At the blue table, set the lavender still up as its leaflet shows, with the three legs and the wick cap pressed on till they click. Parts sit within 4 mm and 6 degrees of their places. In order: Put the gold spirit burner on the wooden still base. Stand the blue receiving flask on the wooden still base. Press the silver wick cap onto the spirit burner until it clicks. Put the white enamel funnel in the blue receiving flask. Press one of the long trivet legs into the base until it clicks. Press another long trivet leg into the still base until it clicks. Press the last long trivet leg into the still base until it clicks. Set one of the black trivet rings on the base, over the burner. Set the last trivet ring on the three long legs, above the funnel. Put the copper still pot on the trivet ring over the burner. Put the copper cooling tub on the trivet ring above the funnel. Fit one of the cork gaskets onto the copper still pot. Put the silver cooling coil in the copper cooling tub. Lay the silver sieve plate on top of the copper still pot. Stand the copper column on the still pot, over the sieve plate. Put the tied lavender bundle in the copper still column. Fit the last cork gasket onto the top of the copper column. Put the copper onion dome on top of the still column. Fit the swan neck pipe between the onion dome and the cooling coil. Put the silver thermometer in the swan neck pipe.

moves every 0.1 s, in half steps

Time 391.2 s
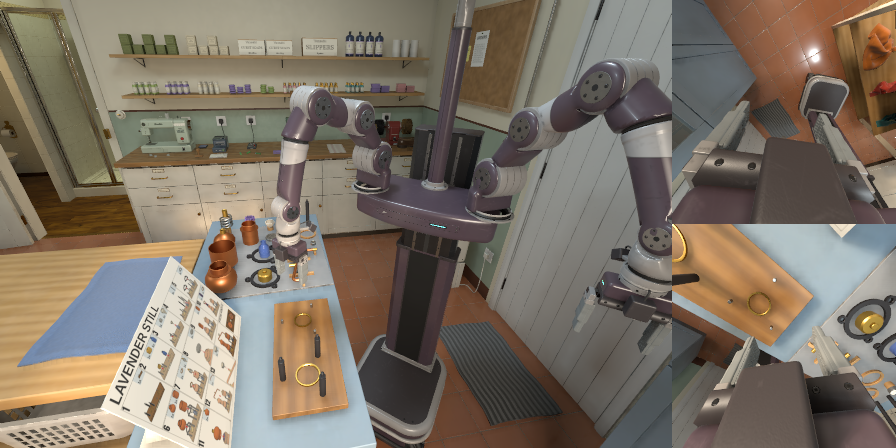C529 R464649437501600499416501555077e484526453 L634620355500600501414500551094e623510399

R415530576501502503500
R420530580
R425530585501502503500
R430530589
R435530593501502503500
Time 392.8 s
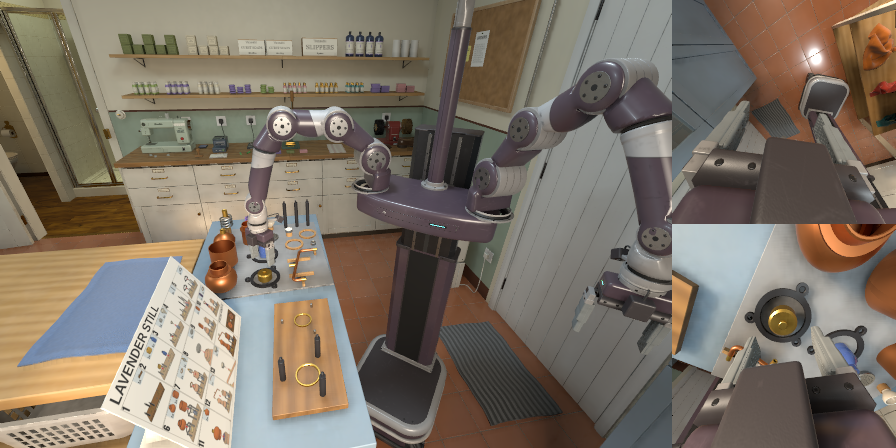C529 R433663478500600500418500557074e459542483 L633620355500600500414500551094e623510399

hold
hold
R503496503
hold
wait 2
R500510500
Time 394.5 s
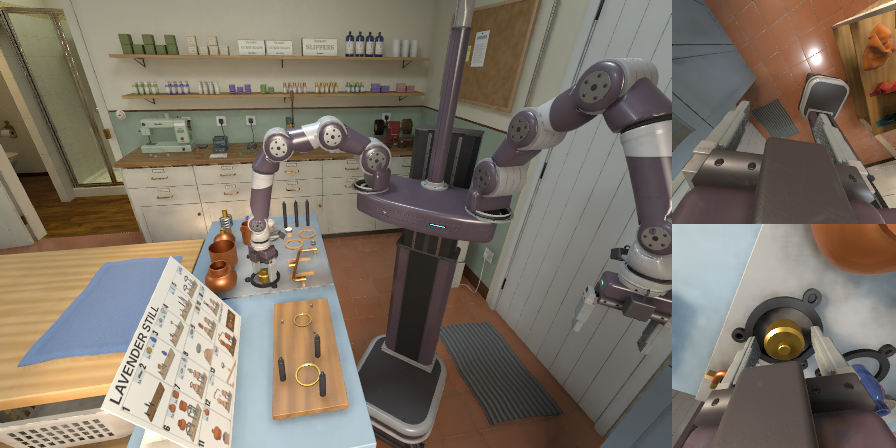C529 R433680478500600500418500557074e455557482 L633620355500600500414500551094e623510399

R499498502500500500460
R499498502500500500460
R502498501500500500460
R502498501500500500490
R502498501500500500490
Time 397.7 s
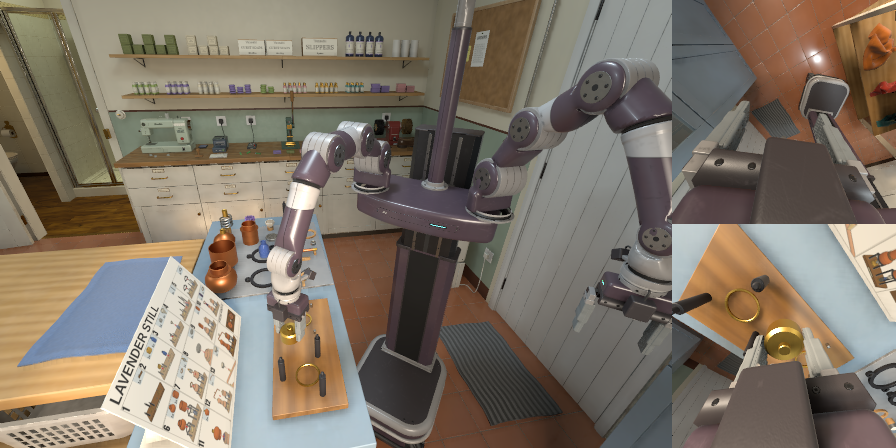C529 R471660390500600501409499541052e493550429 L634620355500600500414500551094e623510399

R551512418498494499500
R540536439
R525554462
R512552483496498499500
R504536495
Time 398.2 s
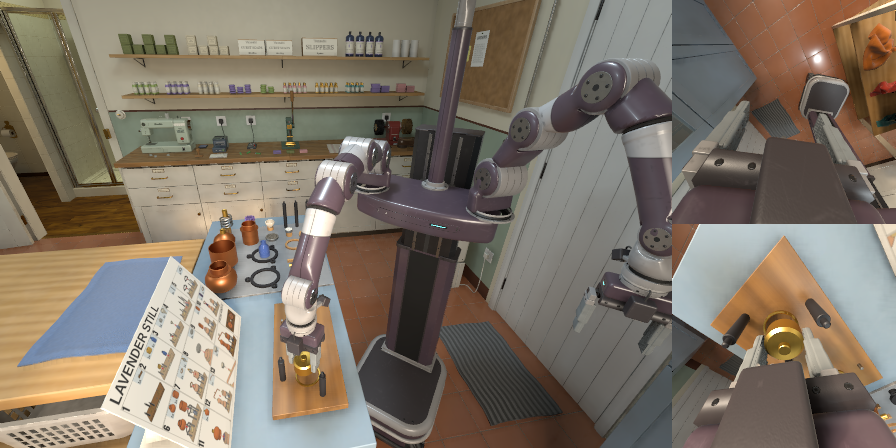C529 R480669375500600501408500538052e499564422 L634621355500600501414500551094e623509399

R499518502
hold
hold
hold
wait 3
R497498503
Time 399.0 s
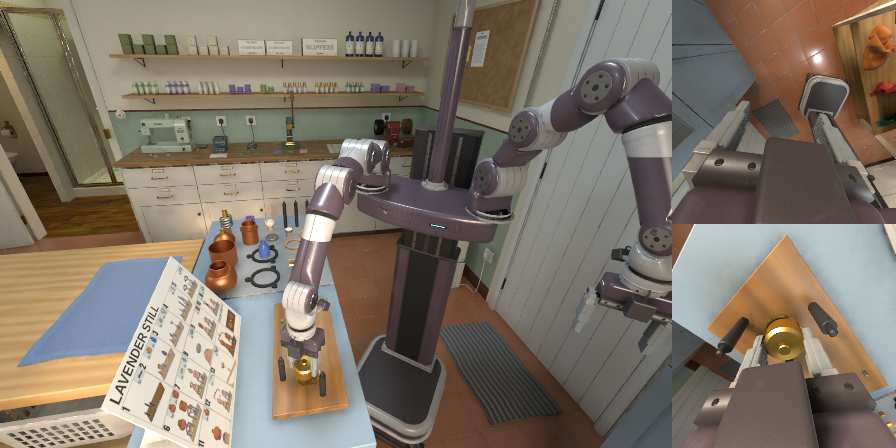C529 R480672375500600499407500538052e499567422 L634621355500600501414500551094e623510399

hold
hold
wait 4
R508504507
R513510511502500501500
R512518510
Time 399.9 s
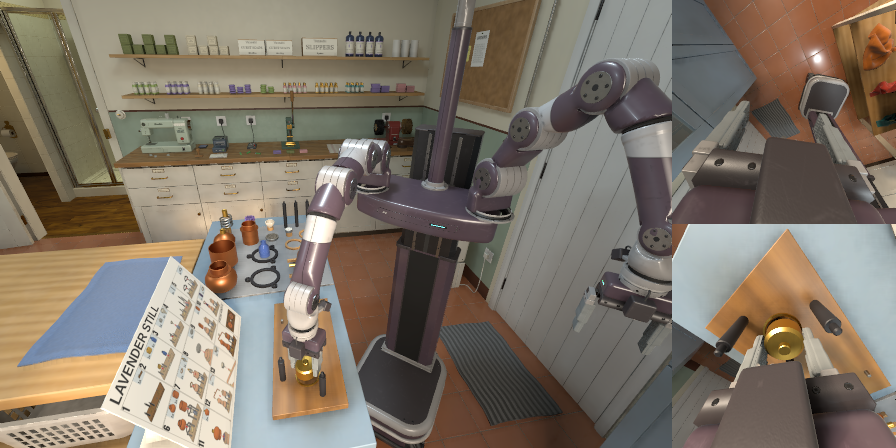C529 R481673376500600500407500538052e500567422 L634620355500600501414500551094e623510399

R505522506
R501520503
R499512502498500499500
R499506502
hold
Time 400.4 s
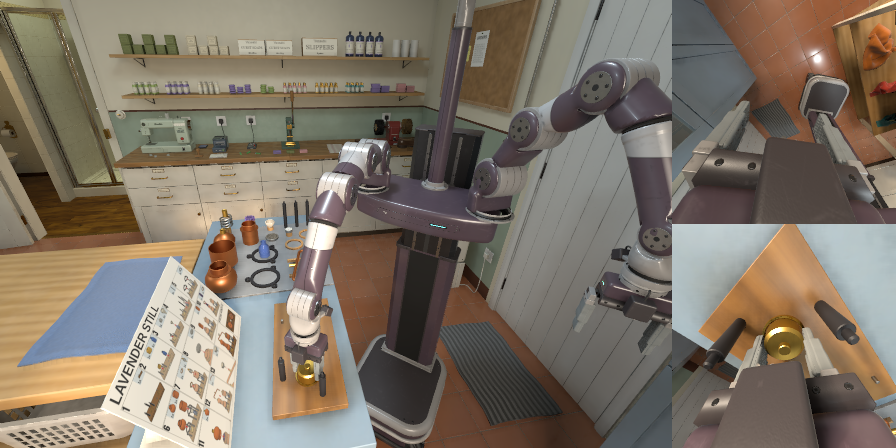C529 R482677376500600500407500538052e500571422 L634620355500600501414500551094e623509399

hold
hold
R499502504500500500514
hold
hold
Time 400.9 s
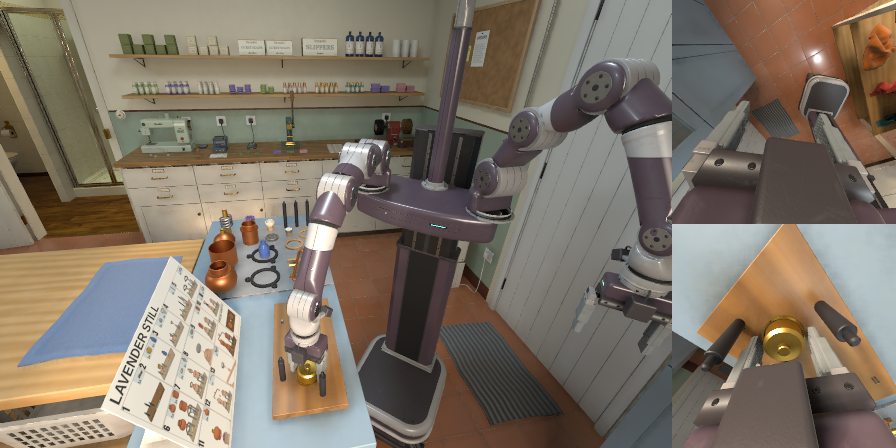C529 R482678376500600500407500538066e500571422 L634621355500600501414500551094e623510399

hold
R501496503
hold
hold
hold
R499482502
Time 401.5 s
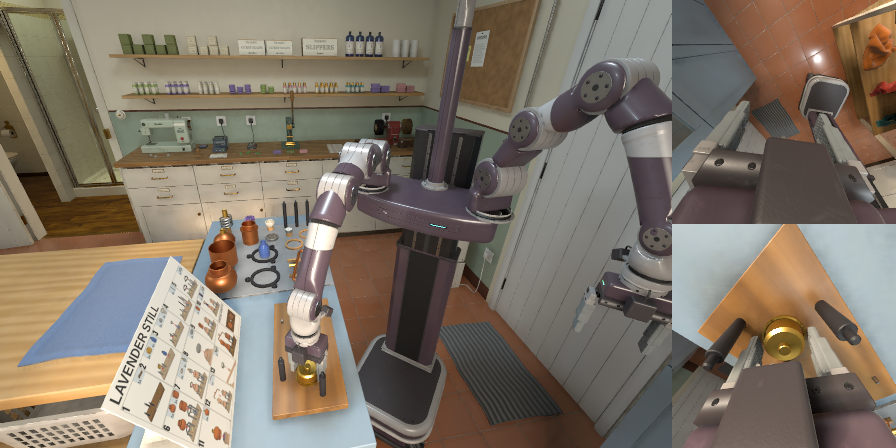C529 R482678376500600500407500538066e500571422 L634620355500600501414500551094e623510399

R499462504
R494432511
R487414521
R474416542500504500500
R460434567501506498500
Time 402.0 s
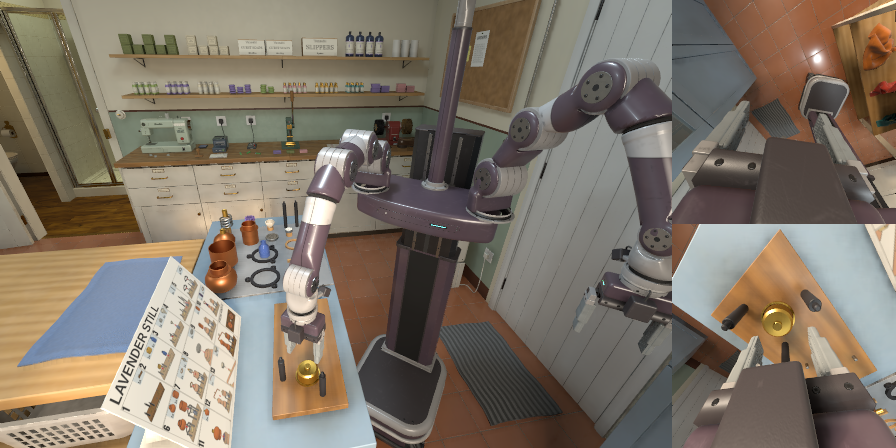C529 R480662380499600499408500539066e498554425 L634621355500600501414500551094e623510399

R448460586501506498500
R443482595503506499500
R442494599502508501500
R443496601502508501500
R446498605502506501500
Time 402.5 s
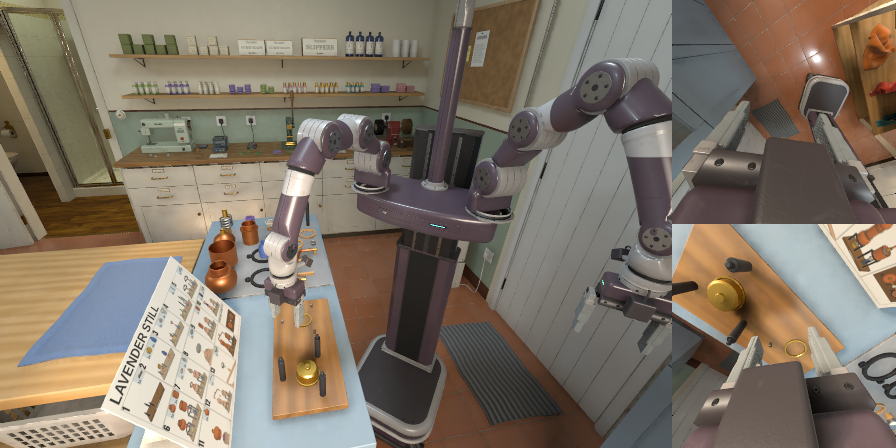C529 R466656404500600499410500544066e488542436 L634620355500600501414500551094e623510399

R448498605502506501500
R448498605502508501500
R450498606502508501500
R452498606502508501500
R452496606502508501500e455486557 Le497500501
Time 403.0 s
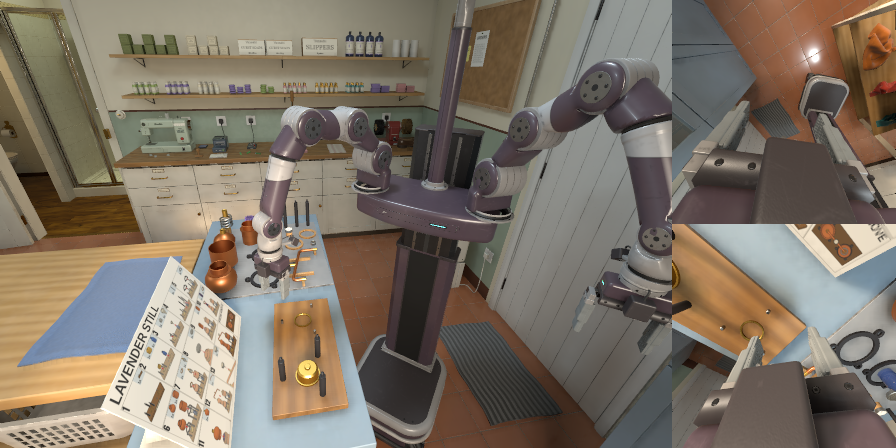C529 R453656430500600500413500550066e477537451 L634620355500600501414500551094e623510399

R454496607502506501500
R457498608502506501500
R459498609500508500500
R459498609502508501500
R461498609502508501500
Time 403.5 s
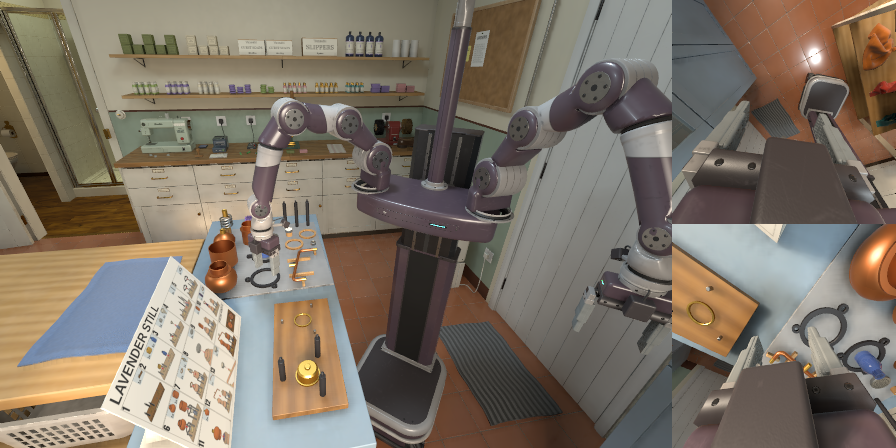C529 R442655457500600499417501555066e467534469 L633620355500600501414500551094e623510399

R463496610502508501500
R464496613502506501500
R464498613502506501500
R469498612502508501500
R471498612502508501500
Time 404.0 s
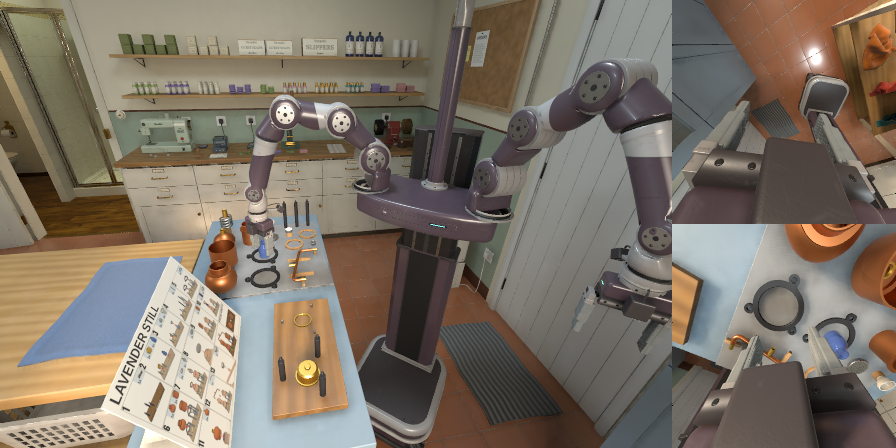C529 R432655485501600499420501560066e461535489 L633620355500600501414500551094e623510399

R471496612502508501500
R473496611502508501500
R476496603502508501500
R480498590502506501500
R486498565
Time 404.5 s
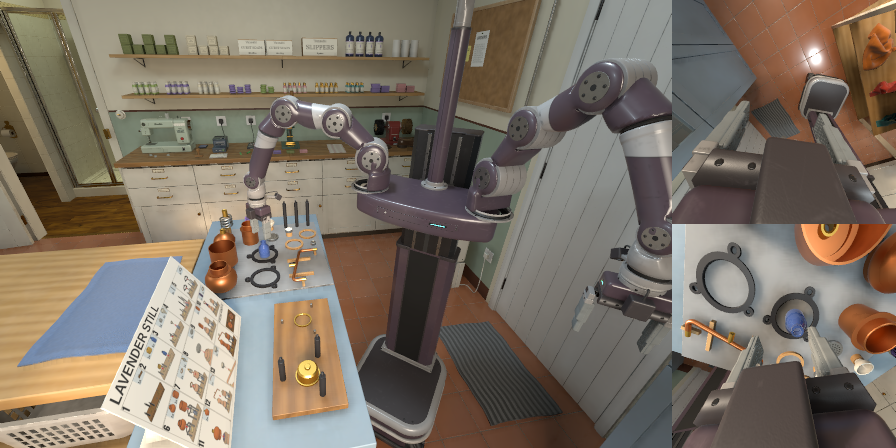C529 R425654511501600499424501566066e460537506 L633620355500600500414500551094e623510399

R494498540502502501500
R498498520
hold
hold
hold
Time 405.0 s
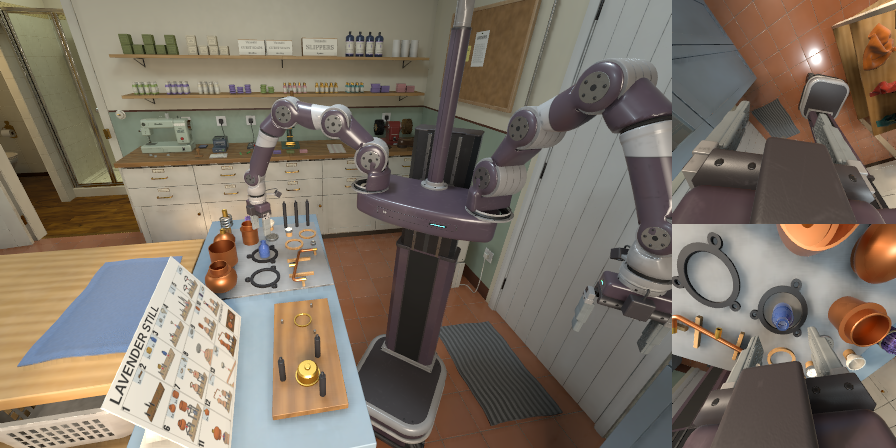C529 R424654516500600500425500566066e460538509 L633620355500600500414500551094e623510399

hold
hold
R503498499
hold
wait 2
R502510501
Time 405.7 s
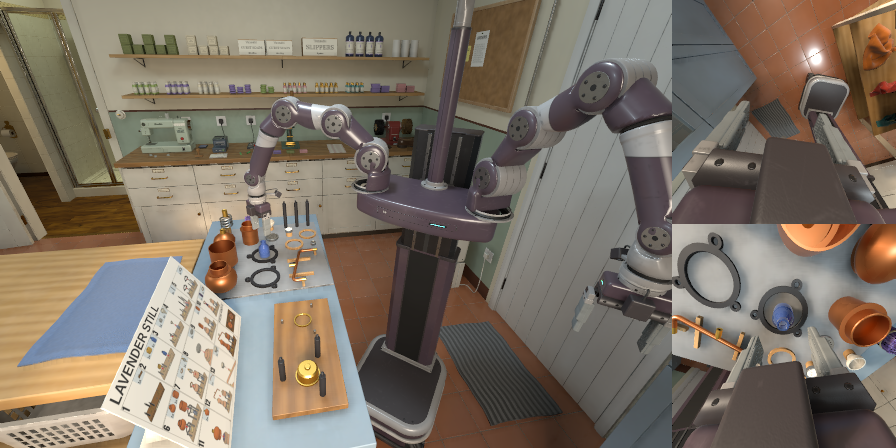C529 R424654516500600500425500566066e460538509 L633620355500600500414500551094e623510399

R503526499
R503546499
R503560499
R503566497
R503564497
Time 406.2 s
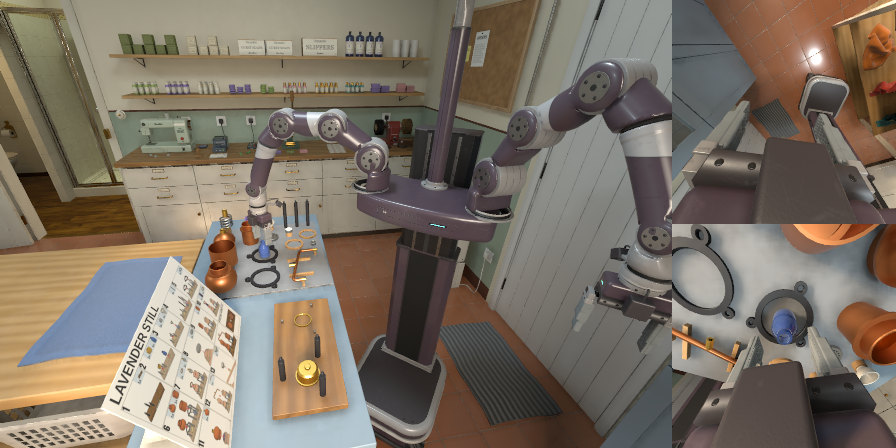C529 R425667516501600500425501566066e456548510 L633620355500600500414500551094e623510399

R503558499
R502550501
R502534501
R502520501
R502508501
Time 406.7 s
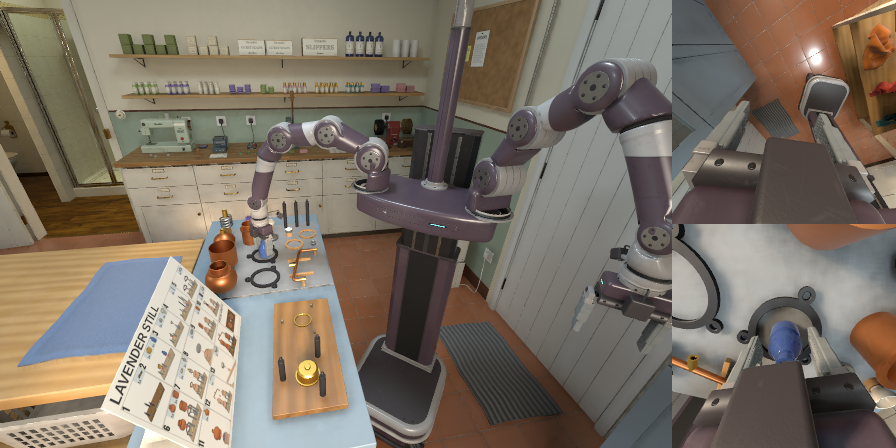C529 R425678515501600500425501566066e454559510 L633620355500600500414500551094e623510399

hold
hold
R502498501499500502460
R502498501499500502460
R502498501500500500460
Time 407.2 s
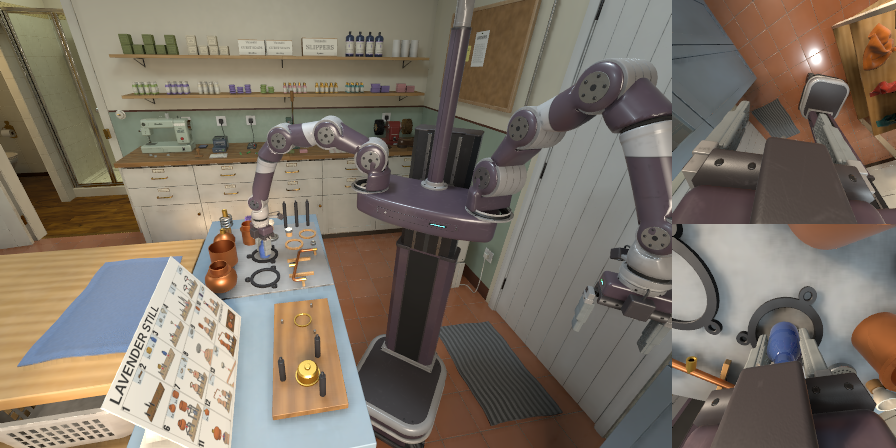C529 R425679515500600500425500566042e454559510 L633620355500600500414500551094e623510399

R502498501500500500490
R502498501500500500490
R502498501500500500490
hold
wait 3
R502482501
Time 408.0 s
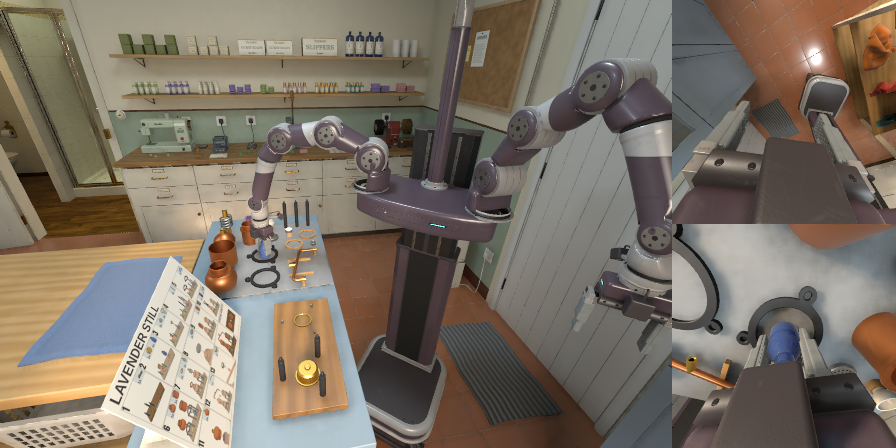C529 R425679515500600500425500566042e454559510 L633620355500600500414500551094e623510399

R503468497
R507458483
R513458464
R522470436500498500500
R530488411
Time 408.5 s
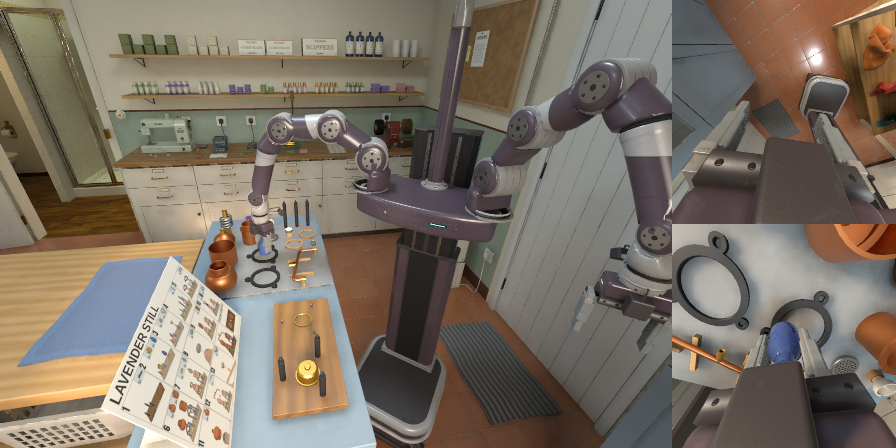C529 R428670506500600500425500566042e456550504 L633620355500600500414500551094e623510399

R536498398
R539500397498498499500
R541498398
R545500399498496499500
R546500399
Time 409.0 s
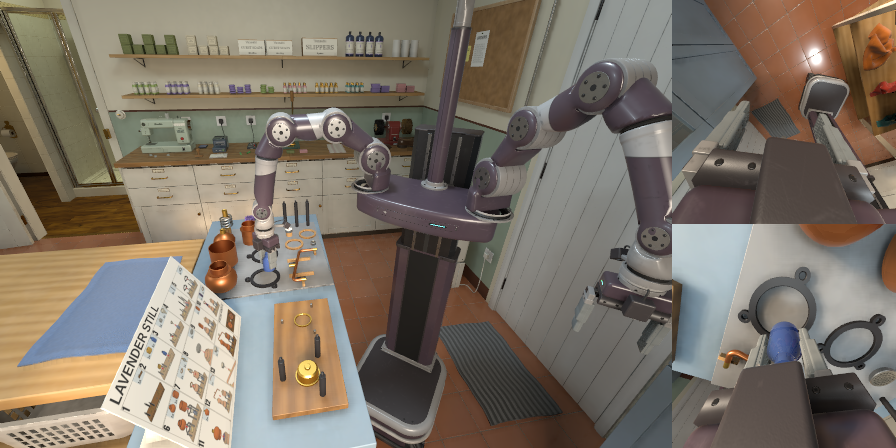C529 R438670479500600500423499564042e458547485 L633620355500600500414500551094e623510399

R548500400
R548500400498498499500
R550500401
R550500401498498499500
R552500401498498499500
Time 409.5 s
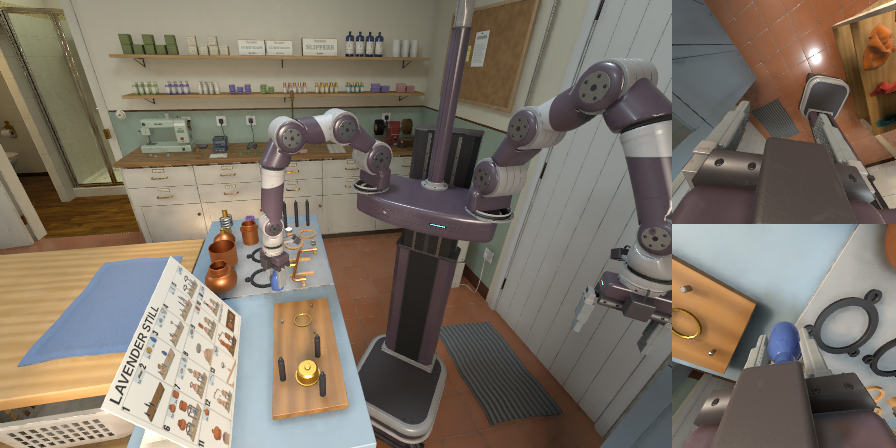C529 R450671453500600500423499563042e465546464 L633620355500600500414500551094e623510399

R553500404498496499500
R555500404
R557500405
R557500407498498499500
R554500416
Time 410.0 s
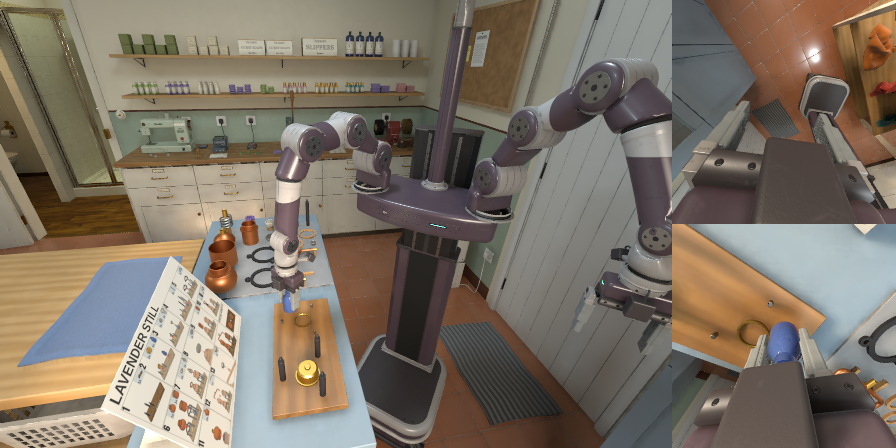C529 R465671428499600500421499562042e478547445 L634620355500600500414500551094e623510399

R546500427498498499500
R535498448
R520498469499498497500
R510500488
R503500497
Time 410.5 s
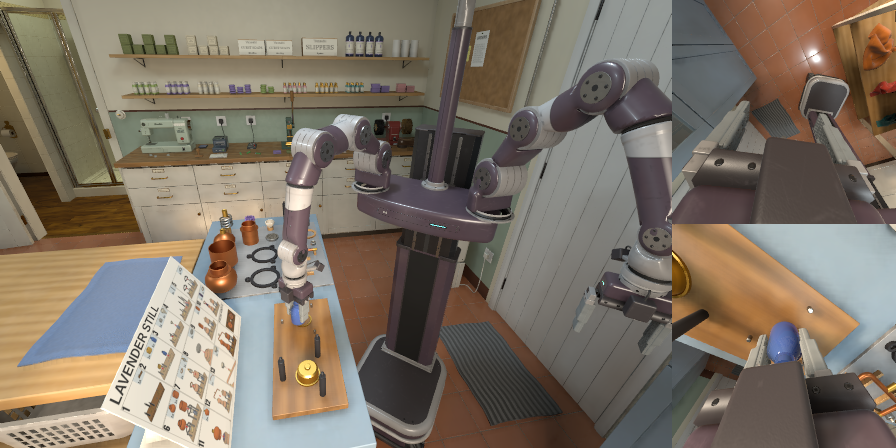C529 R471671419500600500420500561043e485548437 L634620355500600501414500551094e623510399

hold
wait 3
R499498504
hold
R499498504
hold
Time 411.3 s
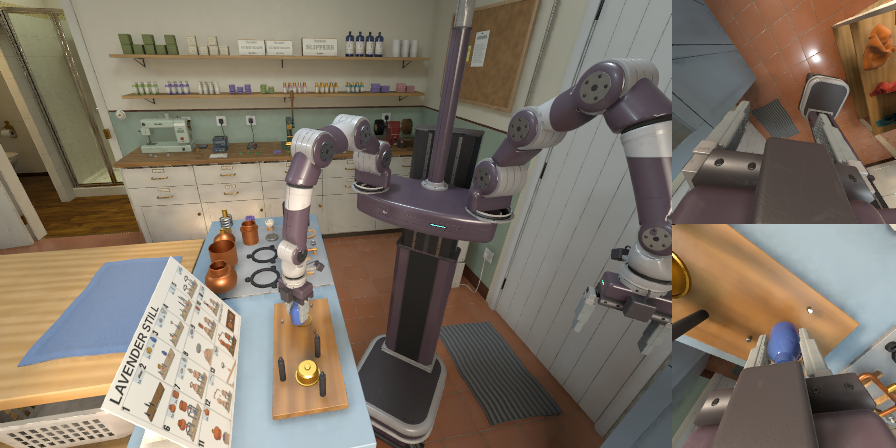C529 R471671419500600500420500561043e485548438 L634620355500600501414500551094e623510399

R499498502
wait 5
R505500510
R511502518
R516506522
R517508520
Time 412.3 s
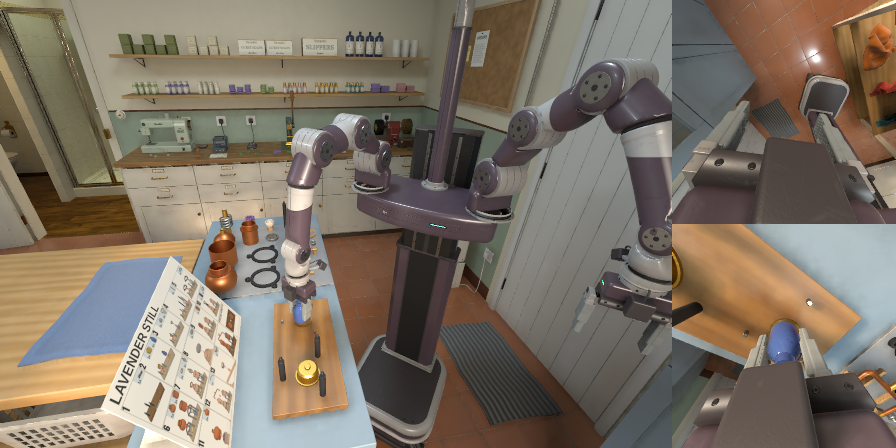C529 R473672422500600500420500561043e485548438 L634620355500600501414500551094e623510399

R510512514
R502516507
R499516502
R499510502
R501504503
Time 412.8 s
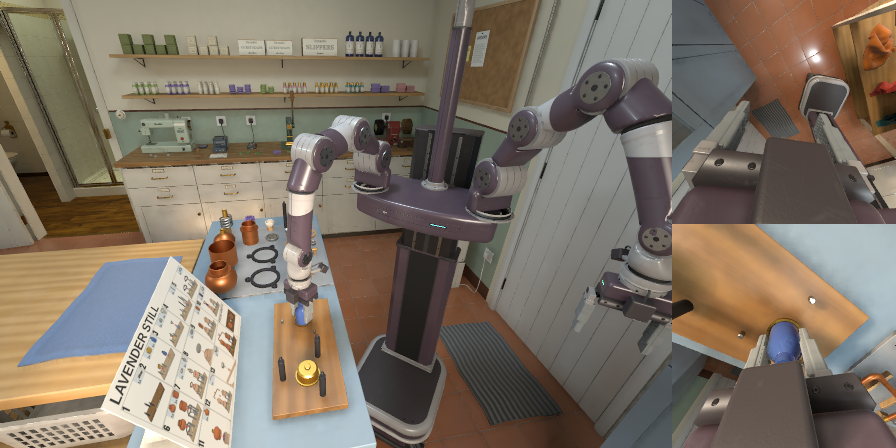C529 R474676423500600500420500561043e485551437 L634620355500600501414500551094e623510399

hold
hold
hold
R501500503500500500514
hold
R499500502
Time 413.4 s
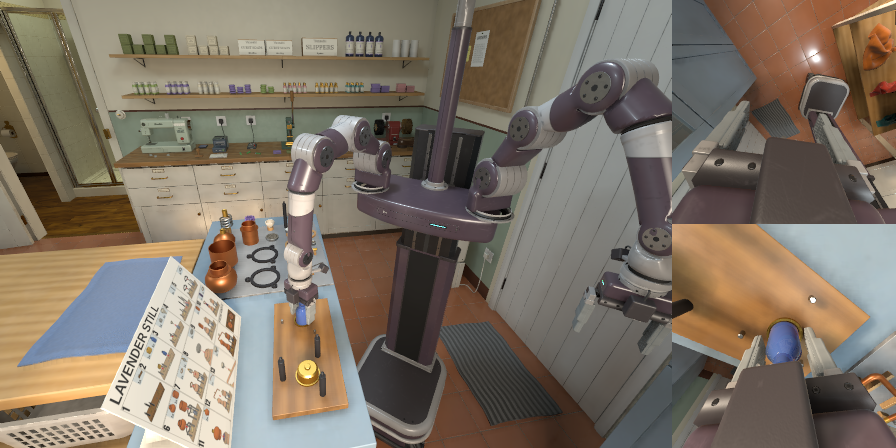C529 R474676423500600500421500561057e485552437 L634620355500600501414500551094e623510399

hold
hold
hold
R501498503500500500488
hold
hold
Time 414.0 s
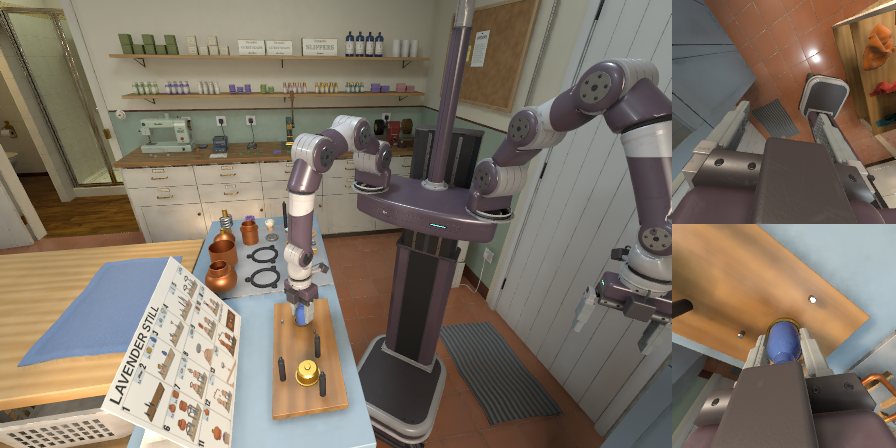C529 R474676423500600500420500561045e485552437 L634620355500600501414500551094e623510399

hold
hold
hold
R499500502500500500512
hold
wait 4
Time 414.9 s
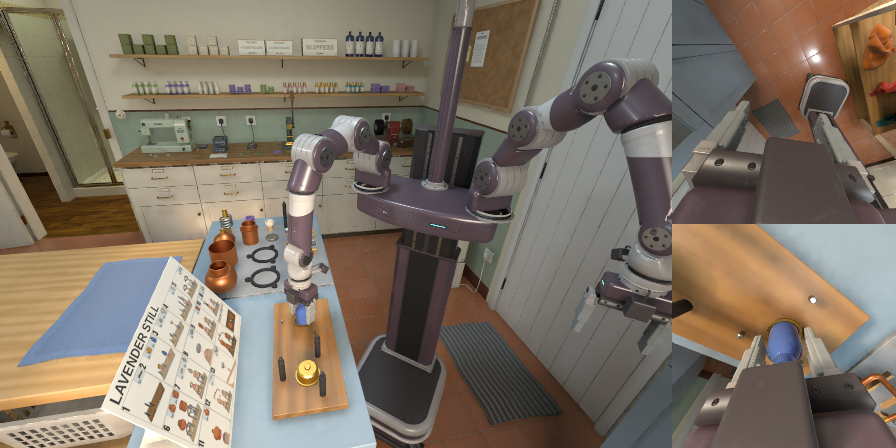C529 R474676423500600500420500561057e485552437 L634620355500600501414500551094e623510399

R499482502
R499462502
R498436506
R494420511
R485426529
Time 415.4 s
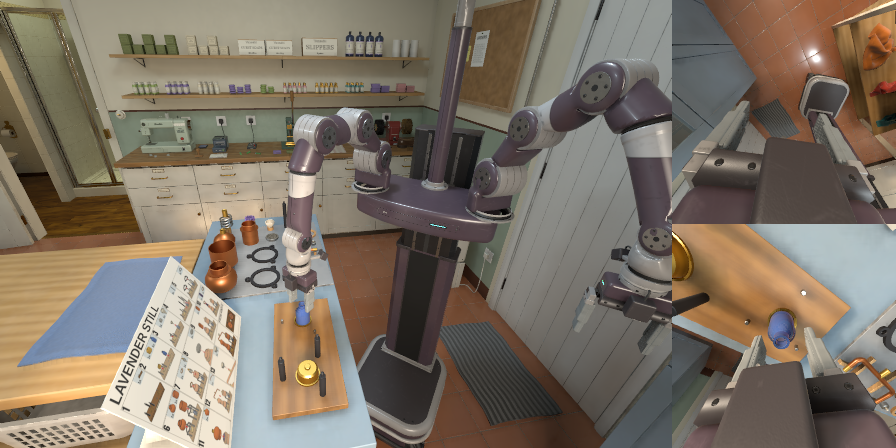C529 R473662424500600499420500561057e486541440 L634620355500600501414500551094e623510399

R474446550
R461474576
R455496595
R457506604502502501500
R462508608502502501496
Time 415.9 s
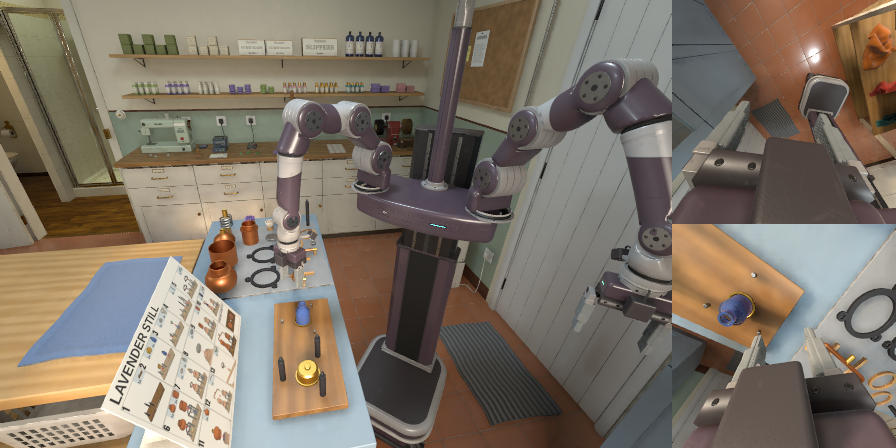C529 R463658445500600500421500561057e478534454 L633620355500600501414500551094e623510399

R469508610
R473508611
R479508613
R485508613500500500496
R492508613
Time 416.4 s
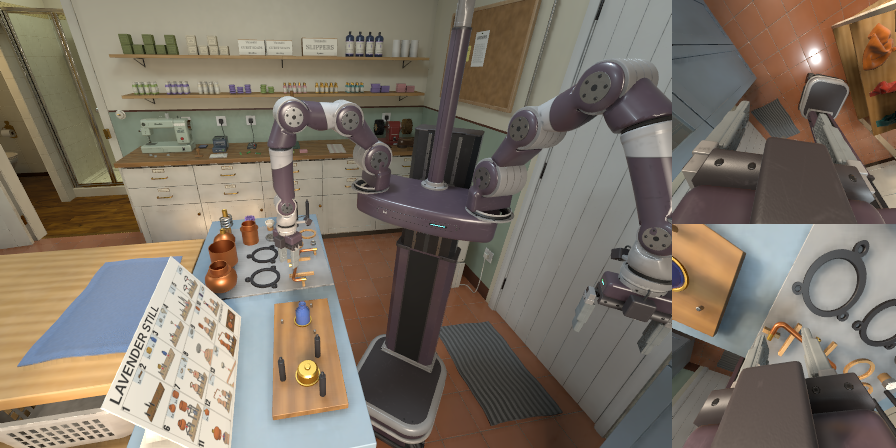C529 R458661473500600500421500561049e467534474 L634620355500600501414500551094e623510399

R494508613e497508596 Le501500498
R496506612500502500500e515510599 Le501500496
R502504612502502501500
R509504612
R515506612
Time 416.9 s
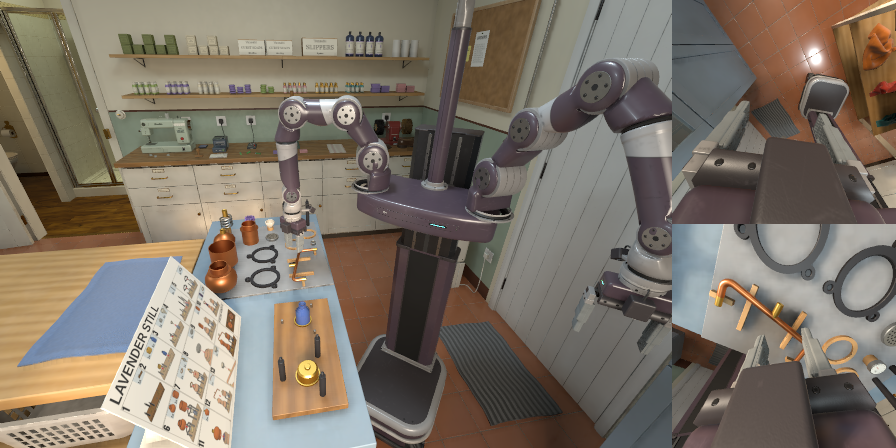C529 R460663502500600499421500562049e467537499 L633620355500600501414500551094e623510398

R521506612
R526506611
R533506609
R536506606503502499500
R539506594
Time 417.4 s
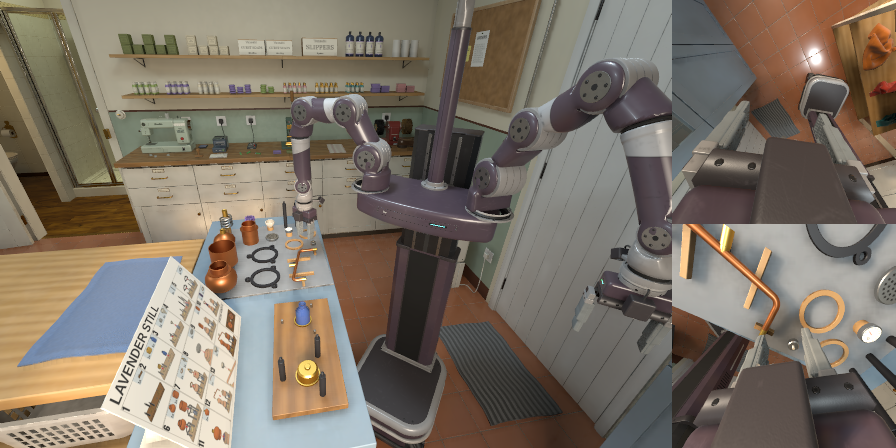C529 R469666528500600499422501562049e474539523 L633620355500600500414500551094e623510398

R535506580
R528504557
R518500537
R509500519
hold
